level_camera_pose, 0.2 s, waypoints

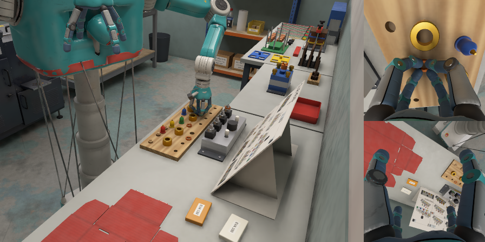R -183 193 676, 0 100 0, 68 0 73, 126, tips 0 -73 123, 72 0 123, 0 72 123, -72 0 123. L 111 605 1126, -1 100 -1, -99 -1 -17, 11, tips 0 11 121, 12 0 122, 0 -13 121, -14 0 122. Base. Camera 1434, 3 50 87, 100 -6 0
R454548419500600500568500573126t500500500i500500500m500500500r500500500 L528651531499600499401499483011t500500500i500500500m500500500r500500500 B500500500

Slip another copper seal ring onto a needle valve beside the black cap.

R455548419 L528651532499600500401499483000t500494497i490500494m500509495r511500494
